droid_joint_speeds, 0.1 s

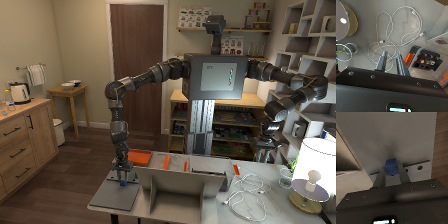R joints 56 70 -123 84 -24 -6 -55, 281 -582 56, 0 0 -100, -35 -94 0, 32. L joints 87 23 -118 112 -60 -17 -17, 448 158 233, 8 -5 -100, -23 -97 3, 26. Torso joints 922. Base. Camera 1248 -516 838, -92 18 -36, 18 98 3

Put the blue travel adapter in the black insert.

[-0.01, -0.01, 0.00, 0.00, 0.00, 0.00, -0.01, 1.00, 0.00, 0.00, 0.00, -0.01, 0.00, 0.00, 0.00, 0.76, 0.000, 0.000, 0.000, 0.00]
